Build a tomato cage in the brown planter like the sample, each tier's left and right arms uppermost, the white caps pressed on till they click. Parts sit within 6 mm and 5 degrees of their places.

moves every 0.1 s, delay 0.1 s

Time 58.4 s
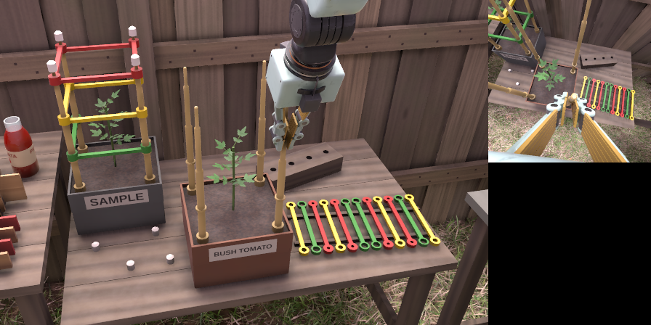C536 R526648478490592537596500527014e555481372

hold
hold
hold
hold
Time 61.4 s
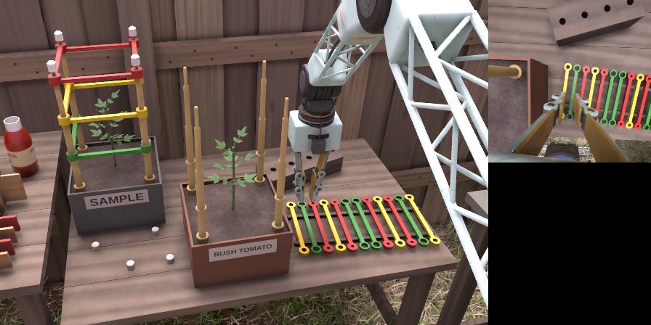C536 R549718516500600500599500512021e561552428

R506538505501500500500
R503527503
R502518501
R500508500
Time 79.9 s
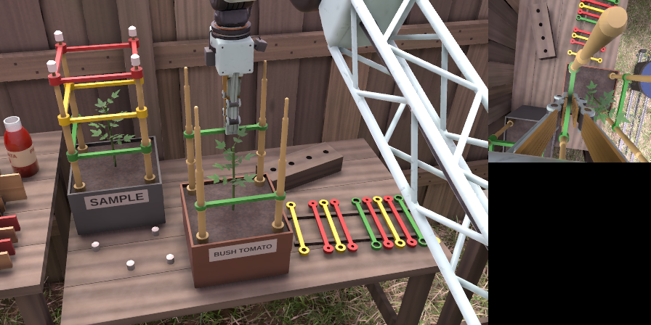C536 R496667520500600500522500403010e533539416

R500539500
R500529500
R500520500
R500509500
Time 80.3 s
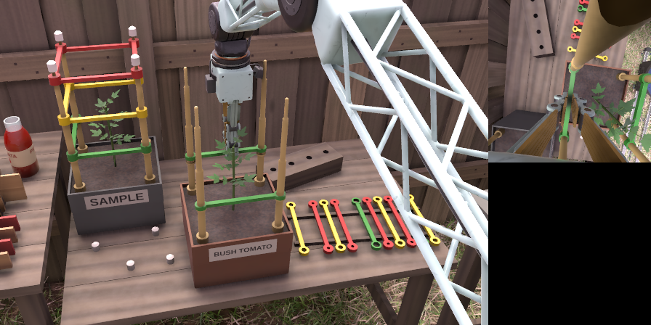C536 R496682520500600500522500403010e532547419

hold
hold
hold
R500500500500500500510
hold
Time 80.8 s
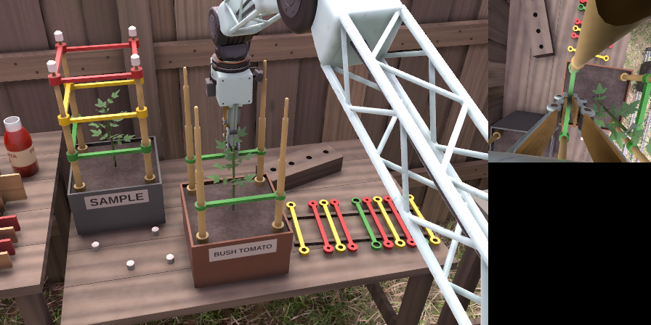C536 R496684520500600500522500403010e531548419

hold
hold
R500497500
R500486500
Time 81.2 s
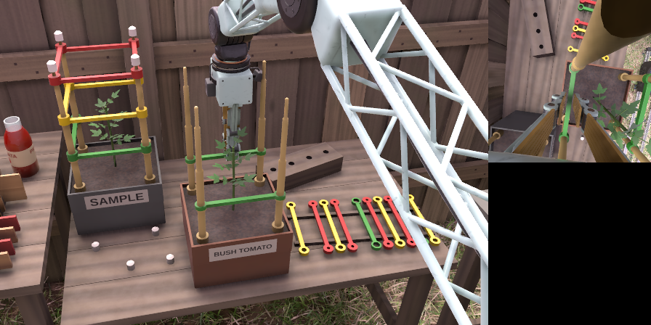C536 R496684520500600500522500403021e531548419

R500471500
R499456500500496500500
R498448499499491500500
R501446496499487500500
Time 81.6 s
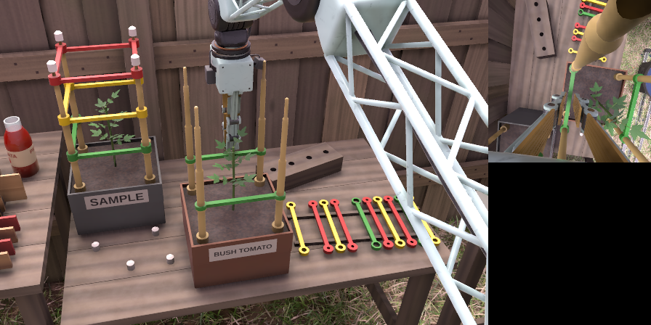C536 R496672520500600501525501403021e532542417

R507450492499485500500
R519459486499484499500
R529472481499484499500
R540487477499484500500
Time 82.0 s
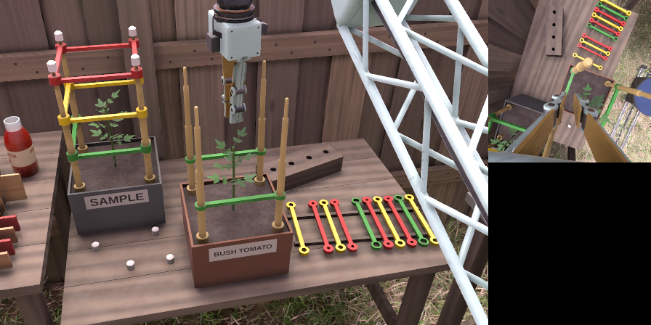C536 R499652517500600501545501410021e536528410

R546500477499484500500
R549515483499484499500
R546526491499484499500
R544535500498484499500
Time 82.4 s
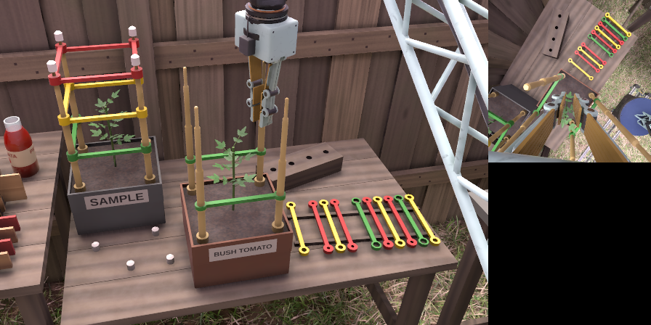C536 R517650507499600502565502424021e546514404

R541539506498485499500
R539540510499485499500
R539539511500486499500
R539538512501486499500
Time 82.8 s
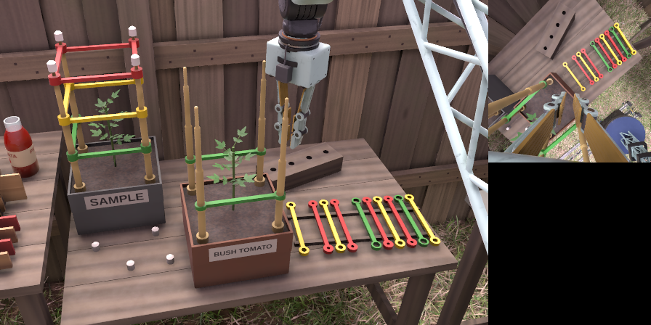C536 R535666508499600500581500441021e555519410

R539539513501486499500
R539540512501486499500
R539539512501486499500
R538539512501486499500
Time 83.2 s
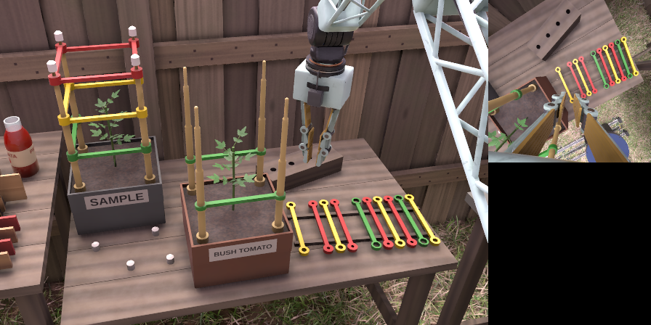C536 R552683512499600499591500459021e564529418

R538539512501486500500
R539539512501486500500
R539540512502486499500
R538539512502486499500
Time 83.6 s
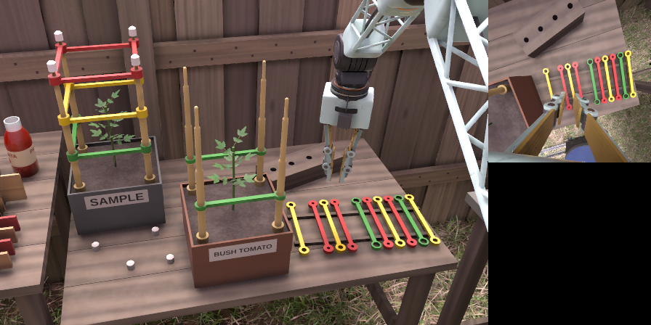C536 R569700516499600499598501480021e574542425

R538539511501486499500
R538540511501487499500
R534541510502488500500
R526539508502490500500
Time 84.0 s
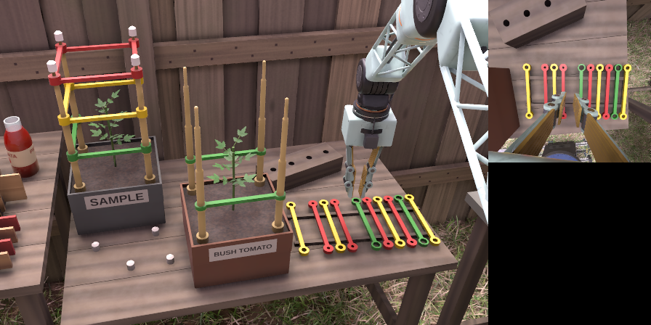C536 R585717520500600498600500501021e584557431

R518536505502493499500
R509527503
R503518500
R500507500
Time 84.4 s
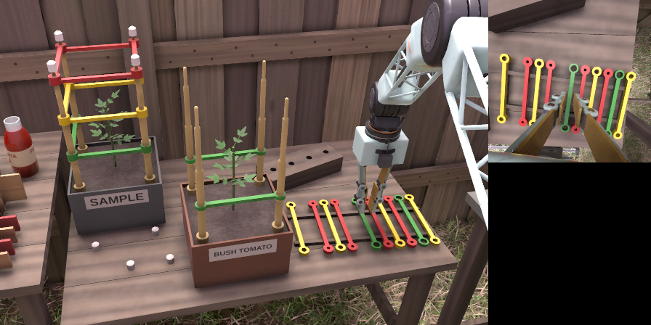C536 R594732522499600499599501512021e590569435

R499502500
hold
R499500500500500500500
hold
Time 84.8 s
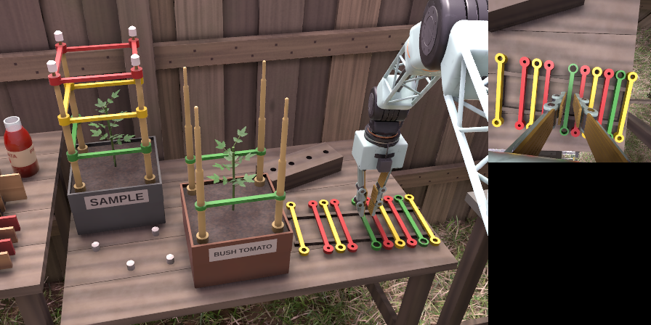C536 R594734522500600500599500511021e589570435

R500502500
R500510499
R499518498
R499519499
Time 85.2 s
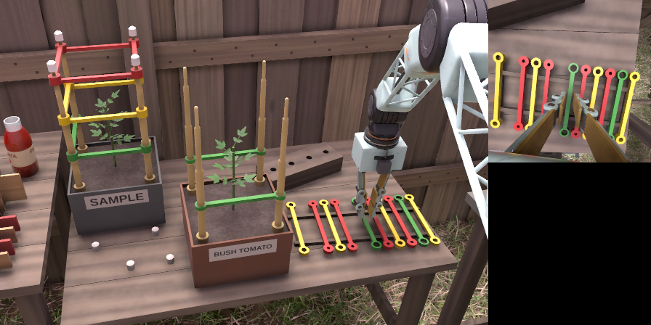C536 R594737522500600500599500511021e589571436

R500514500
R500507500
hold
hold
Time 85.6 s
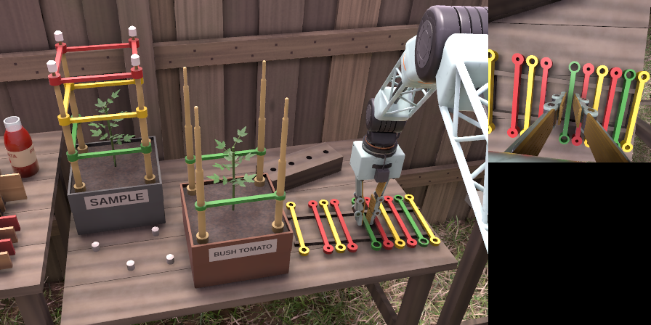C536 R594742522500600500599500511021e589576437

hold
R500501500500499500479
hold
R500500500500500500500
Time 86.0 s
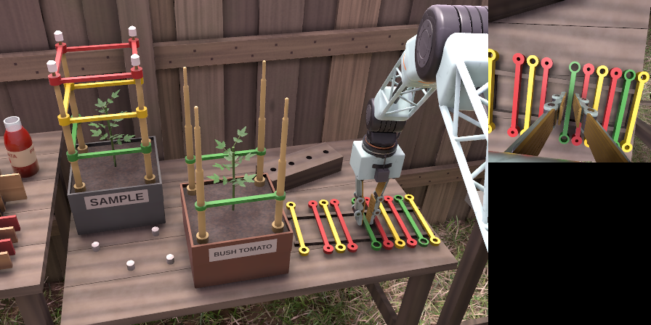C536 R594742522500600500599500512016e589576437

hold
hold
hold
R500497500
R500485500
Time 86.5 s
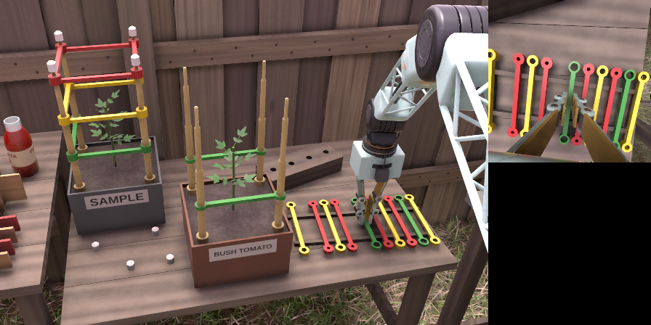C536 R594742522500600500599500512010e589576437

R498471500
R491457498
R482452497499499500500
R475449496
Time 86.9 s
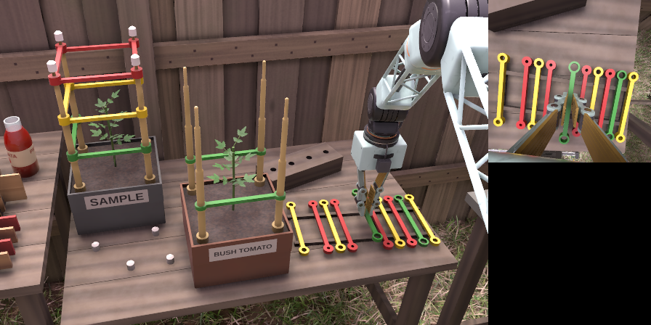C536 R592731522500600501599500512010e588566434

R472450495
R471451495498499500500
R471450495
R472450495498498500500
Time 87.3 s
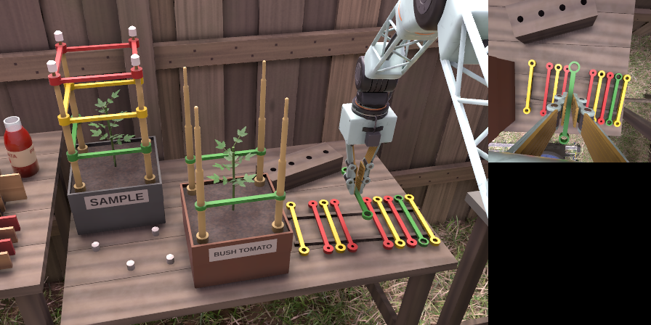C536 R581710520500600501599500513010e581549429

R472450495
R472450496
R472451495499499501500
R472450495
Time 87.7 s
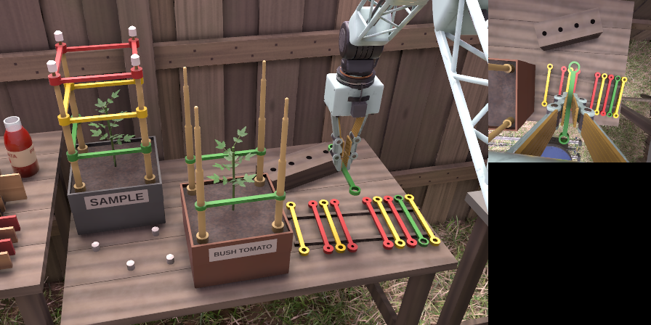C536 R569688519501600501599499515010e573535422

R472450495499499500500
R471451496498498500500
R471452495
R472451496499499501500
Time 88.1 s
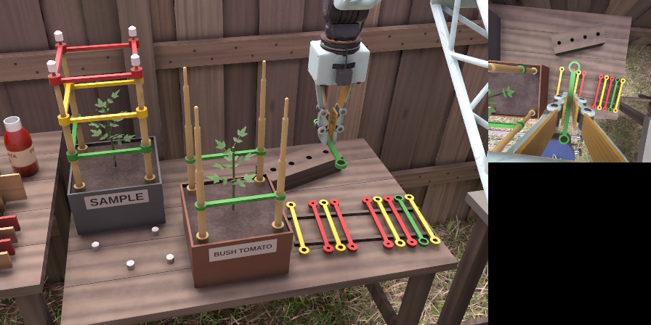C536 R556667517501600501599499517010e567524415

R471450495
R472451495499499500500
R472451495499498500500
R473450496
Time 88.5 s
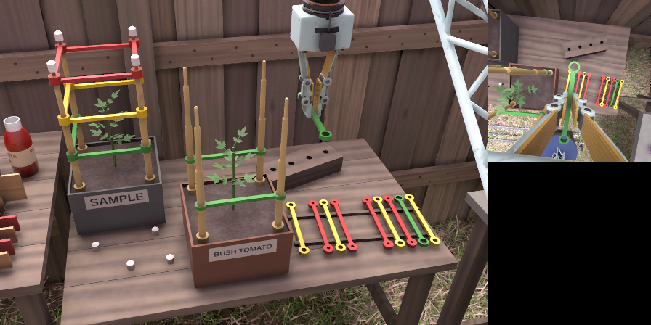C536 R544646516500600501598500518010e561515408

R473449496
R472450496499499500500
R471454495499498500500
R469463493
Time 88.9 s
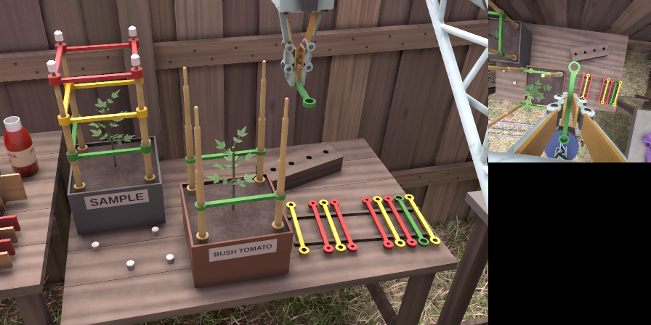C536 R533624514501600501598499520010e556509402

R471473492
R477486493
R485496495499499501500
R493501498
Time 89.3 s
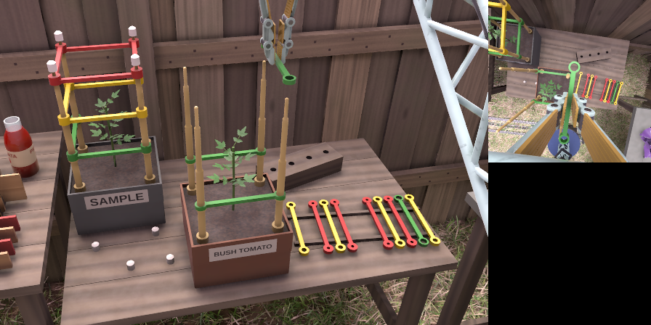C536 R521611512501600501598499521010e550507399

R498501499
hold
hold
R501501494
